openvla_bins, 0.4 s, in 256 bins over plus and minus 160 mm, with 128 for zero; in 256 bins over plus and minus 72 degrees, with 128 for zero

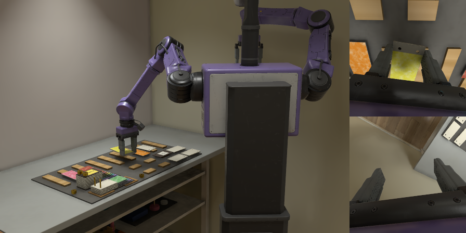R 340 -252 1930, 1 97 24, -100 1 0, 94. L -216 161 1935, 1 97 24, -75 17 -64, 55. Base. Camera 678, -1 -97 -24

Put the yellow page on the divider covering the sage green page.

128 128 128 128 128 128 255 107 137 42 128 173 139 128 128 128 128
